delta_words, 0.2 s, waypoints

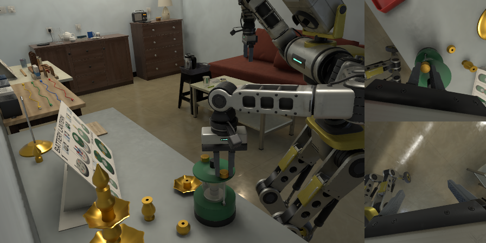R 340 338 1582, 0 100 0, -2 0 100, 110. L 85 436 646, 0 100 0, -100 0 7, 23. Base. Camera 614, -2 41 91, 100 6 0

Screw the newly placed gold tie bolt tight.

R right 0 L down 1 cw 29 close 23
